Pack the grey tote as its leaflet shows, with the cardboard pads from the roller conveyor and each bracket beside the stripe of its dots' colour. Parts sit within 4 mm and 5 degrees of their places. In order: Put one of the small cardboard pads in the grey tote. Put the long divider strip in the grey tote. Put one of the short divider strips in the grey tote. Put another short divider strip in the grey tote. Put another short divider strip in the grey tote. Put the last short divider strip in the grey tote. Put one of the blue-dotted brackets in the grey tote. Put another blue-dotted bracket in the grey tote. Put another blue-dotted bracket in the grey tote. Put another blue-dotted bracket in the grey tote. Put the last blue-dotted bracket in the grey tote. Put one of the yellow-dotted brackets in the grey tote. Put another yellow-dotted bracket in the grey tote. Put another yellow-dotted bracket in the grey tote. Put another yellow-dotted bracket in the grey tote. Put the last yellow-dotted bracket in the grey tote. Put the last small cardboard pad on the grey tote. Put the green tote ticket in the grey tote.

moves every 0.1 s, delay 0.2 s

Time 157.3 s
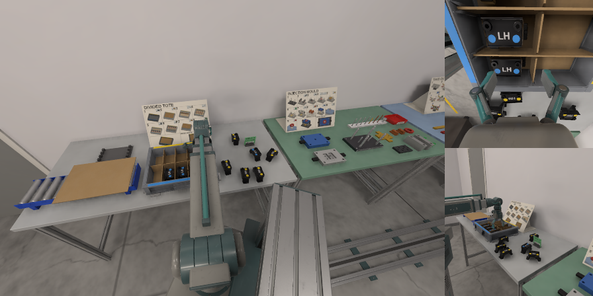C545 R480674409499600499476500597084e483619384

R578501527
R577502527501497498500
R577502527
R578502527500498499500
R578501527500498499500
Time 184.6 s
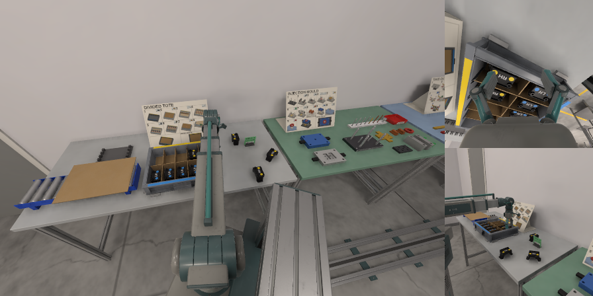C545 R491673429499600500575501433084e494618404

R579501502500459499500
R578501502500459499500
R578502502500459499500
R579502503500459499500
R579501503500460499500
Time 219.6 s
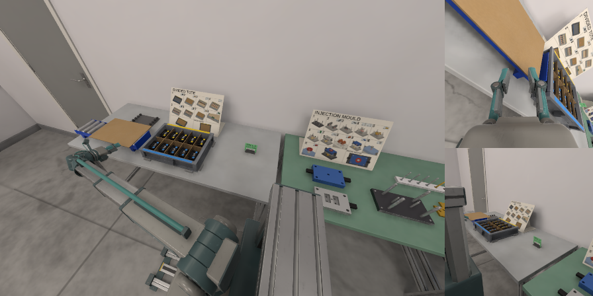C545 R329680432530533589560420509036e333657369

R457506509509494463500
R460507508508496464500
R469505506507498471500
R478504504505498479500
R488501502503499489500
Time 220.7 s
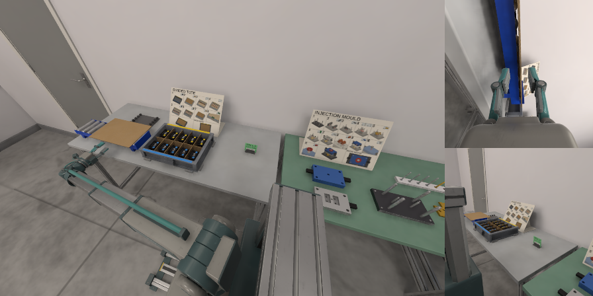C545 R308683436531500595500400500036e312677371

R507497519
R508497523
R508498524
R506499520
R504500514
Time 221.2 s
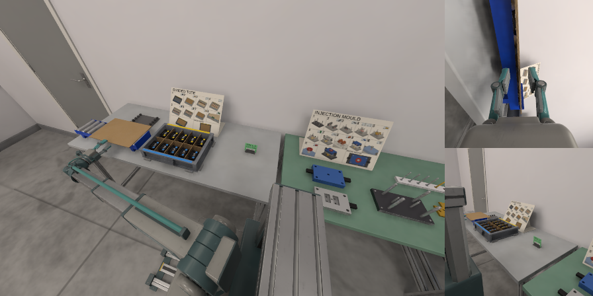C545 R311682444531500595500400500036e314677378

R502500508
hold
hold
R500500500500500500464
hold
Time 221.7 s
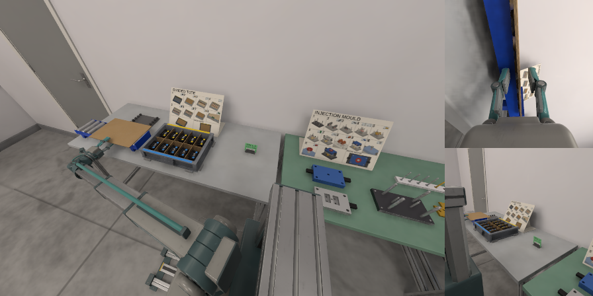C545 R312682448531500595500400500036e315677381

hold
hold
hold
hold
hold
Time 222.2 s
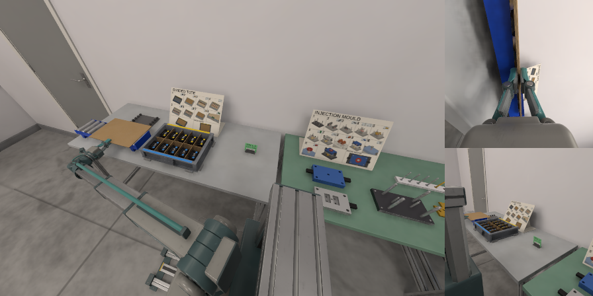C545 R312682448531500595500400500004e315677381

hold
hold
hold
R500493500
R502484500
R509472498
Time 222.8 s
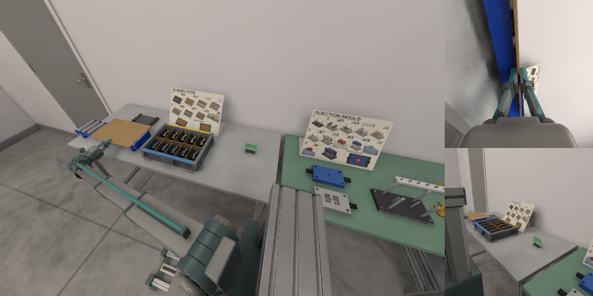C545 R312682448531500595500400500003e315676381

R520466495499500500500
R538472491498500500500
R555481487498500501500
R567491484498500501500
R572495482498500501500
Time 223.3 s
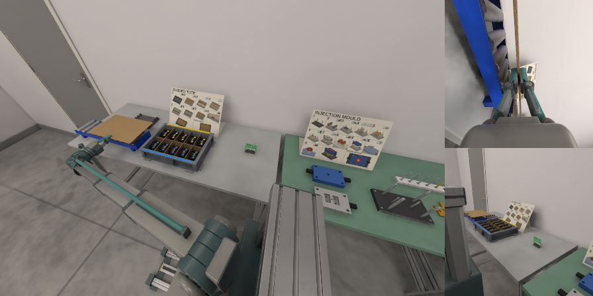C545 R323671445531502595500400502003e326665378

R573497482497500501500
R573496482497501501500
R573496482496501501500
R573496482497501501500
R574497483497500501500
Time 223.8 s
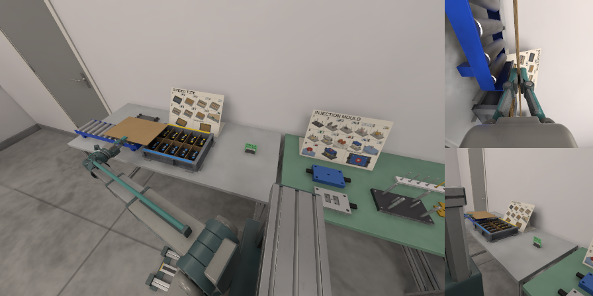C545 R353669438531506595502400506003e356660370

R573496482497500501500
R574496482497501501500
R573496482496501501500
R574497482497501501500
R572497482497500501500
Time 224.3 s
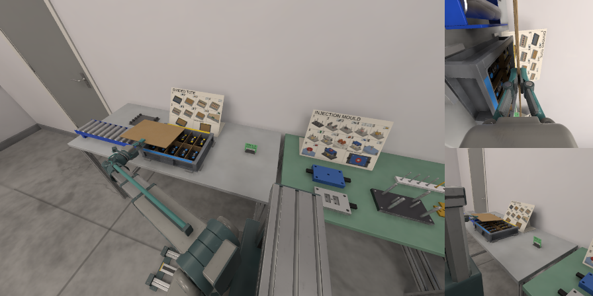C545 R385668430531512594504401511003e386656361

R570497483497500501500
R565497484497500501500
R551497487
R536498491498501500500
R518499495499501500500
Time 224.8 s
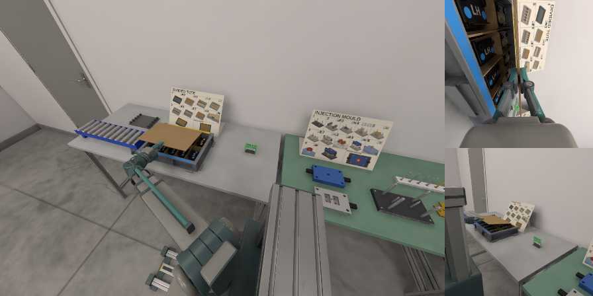C545 R413666423531517594505401516003e413651353

hold
R502500500
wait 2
R500503500
R500506501
R500511501
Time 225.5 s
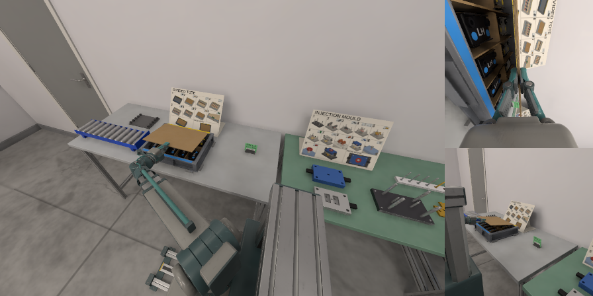C545 R418666422532518593506402517003e417651352

R501515502
R501514502
R501512502
R500508501
R500505500500499500522
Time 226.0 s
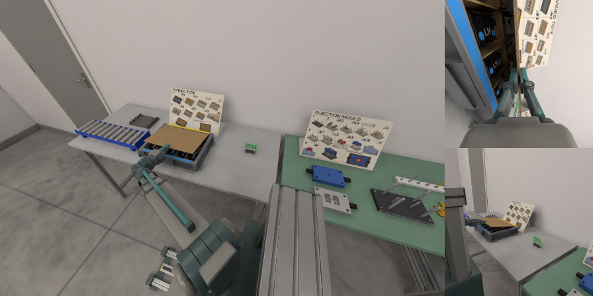C545 R418671423532517593505402516003e417655352

hold
R500501500
hold
hold
hold
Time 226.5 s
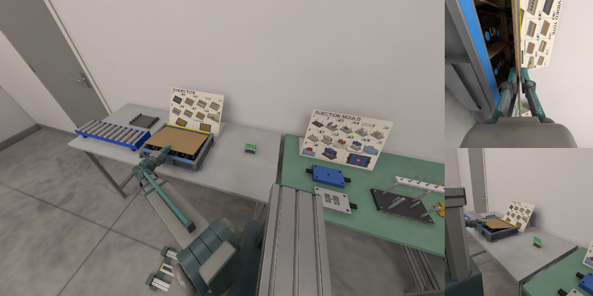C545 R418673423531517594505402517019e418656352

R500500500499500500500
R500501500496500502500
R500502500492500503500
R501503500487500505500
R501503501483500505500
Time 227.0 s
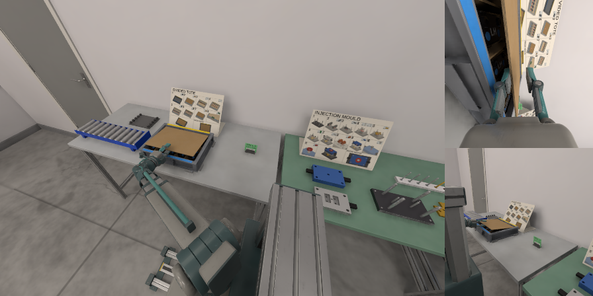C545 R418673423531519593506402518028e418656353

R500503501481500506500
R500503501480500506500
R500503500480500507500
R500503499481500507500
R499502498482500506500
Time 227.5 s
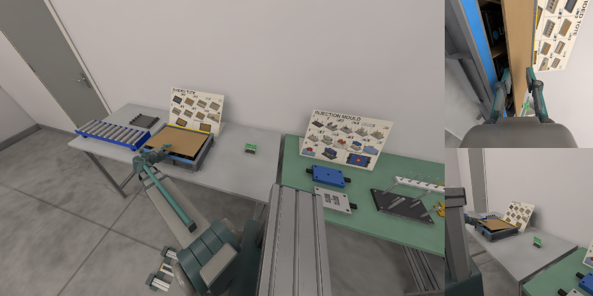C545 R419675423528545585514411543028e419644357

R498500497484500505500
R497496493489500504500
R496491488494500502500
R496488486
R496488487
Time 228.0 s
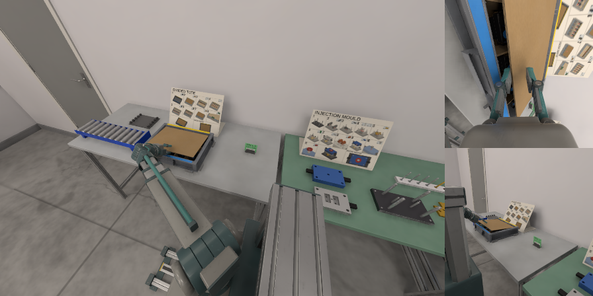C545 R418674422524565572521424562028e420635361

hold
R499497496
hold
hold
hold
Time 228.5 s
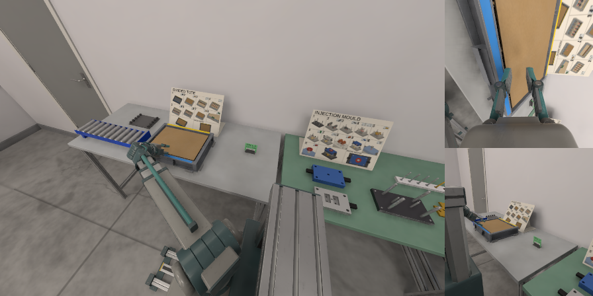C545 R417671418524566572521425562028e420632358

R499493499
R500486497500500500496
R504477495
R512473495498500501500
R528479499495500502500
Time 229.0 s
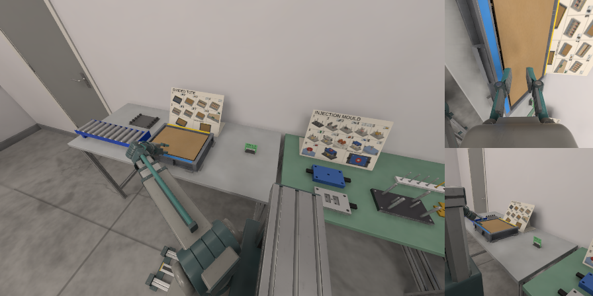C545 R417667417524566572521425562027e420629357

R545488505492500503500
R561498511490500503500
R571502514488500504500
R576504515487500504500
R577504515486500505500
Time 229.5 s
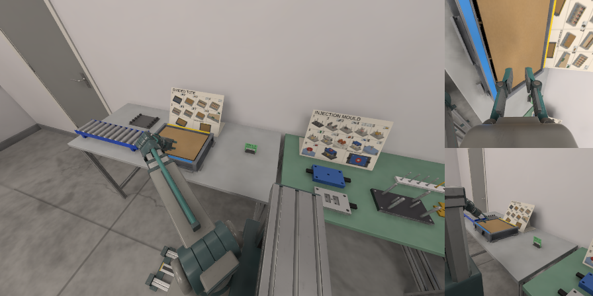C545 R436662419521574564523433571024e437621362

R577504515486500504500
R577504515486500504500
R577504515487500504500
R577504514486500504500
R577504514486500504500
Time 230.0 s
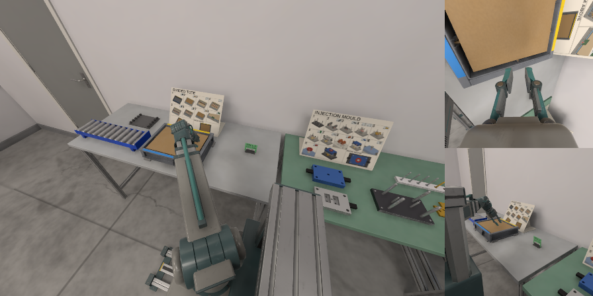C545 R469664426515587547527451583024e466617375

R577504515486501504500
R577504515486501504500
R577503515486501504500
R577503515486500504500
R577503515487500504500
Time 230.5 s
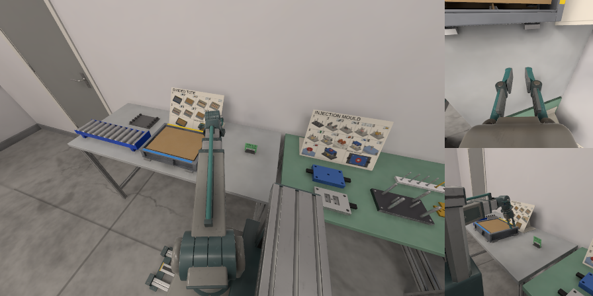C545 R498665431510595530530468590024e490614387

R577504515487500504500
R576504515486500504500
R571503514487500504500
R563503512488500503500
R547502509491500502500
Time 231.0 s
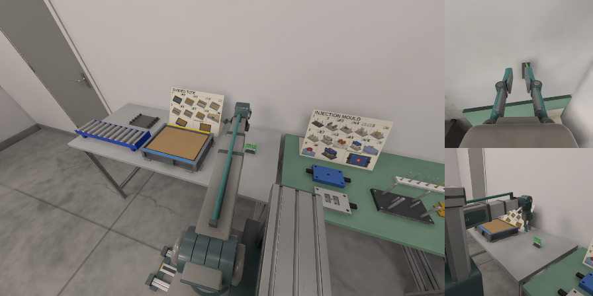C545 R534667438502600509531491595024e527613409

R531501506494500501500
R516501503
hold
hold
hold
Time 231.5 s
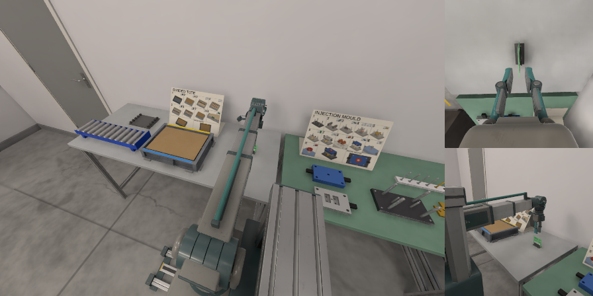C545 R547668441500600500531500595024e539613417

hold
R500505500
R500512500
R500524500
R500532500
R500531500500501500500
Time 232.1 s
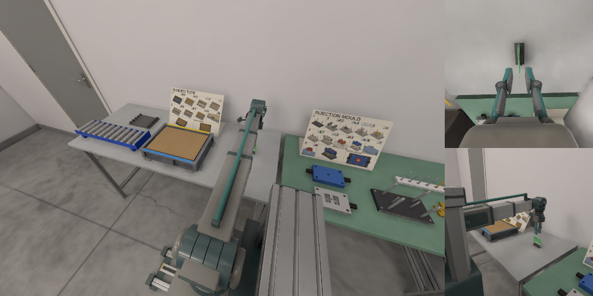C545 R548671441500600500531500595024e540616417

R500524499
R500513500
R500506499
hold
R500500500500500500476
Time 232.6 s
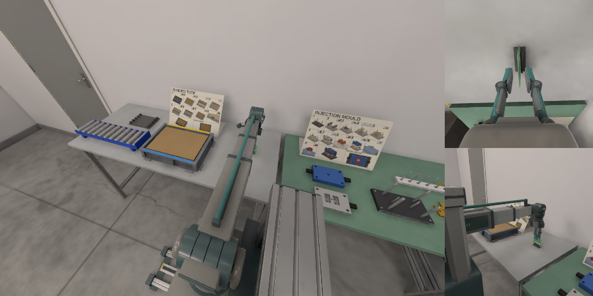C545 R548681441500600500532500595024e540624417

hold
hold
R500500500
hold
hold
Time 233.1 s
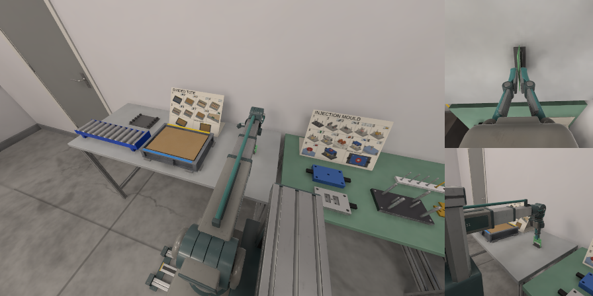C545 R548681441500600500532500595001e540624417

hold
hold
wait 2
R500493499
R500483499
R499466499
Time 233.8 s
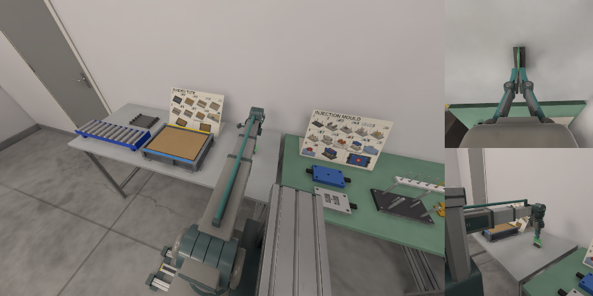C545 R548681441500600500532499595000e540624417

R496453499
R485450497
R470458494
R449473489
R433487486
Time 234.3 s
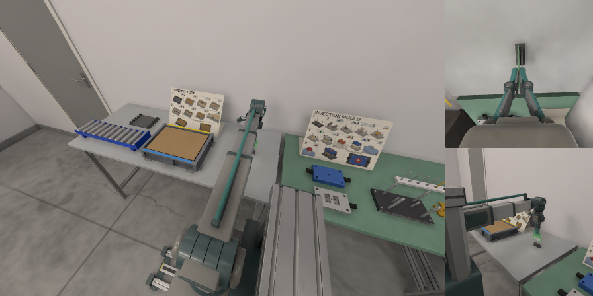C545 R545665440500600500532500595000e536609416

R423497484
R419500483
R419500483
R418500483
R418500483
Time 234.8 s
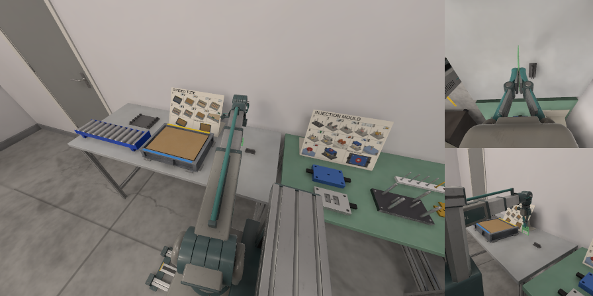C545 R516660434501600500532500595000e509607408

R418501483
R419501482
R419501483
R419500483
R419500483
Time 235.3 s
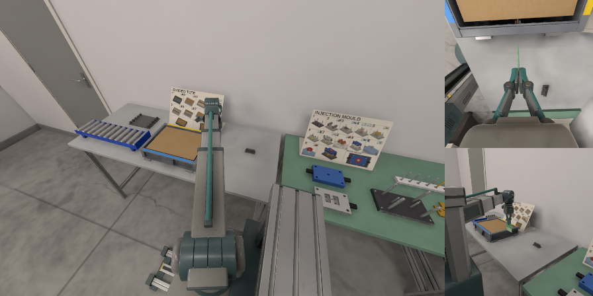C545 R481660426501600500532500595000e480607401

R419500483
R418501483
R418501483
R419501483
R424500484
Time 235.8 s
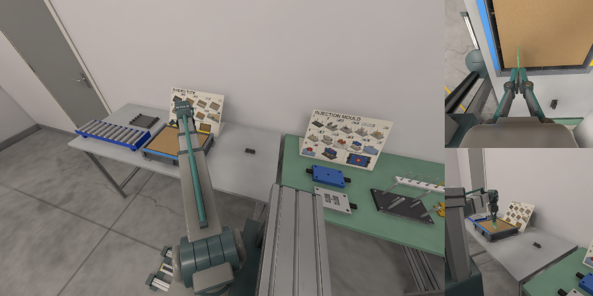C545 R447660419501600500532500595000e451607395

R432500486
R447500489
R464500493
R481500496
hold
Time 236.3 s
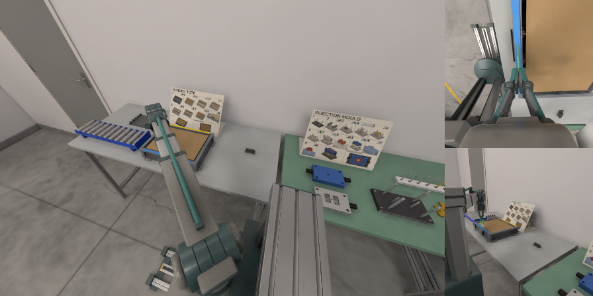C545 R418660413501600500532500595000e428607391

hold
hold
R500505500500499500500
R500511500
R500520500
